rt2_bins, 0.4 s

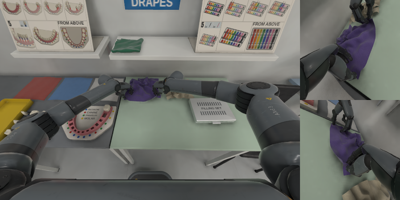R 657 -55 810, 0 0 -100, 63 78 0, 0, tips 17 40 122, 24 56 124, 6 55 123, -14 43 56. L 660 168 796, 0 -1 -100, -75 66 -1, 40, tips 17 -17 123, 26 -74 124, 6 -74 124, -13 -41 65. Base. Head 0 52. Camera 123 0 1422, 62 0 -79, 0 -100 0

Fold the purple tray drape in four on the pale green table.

0 128 128 128 128 128 128 255 128 128 128 128 128 128 128 128 128 128 128 128 130 126 128 127 125 128 225 128 122 127 128 133 128 128 133 127 128 128 126 128 128 128 128 128
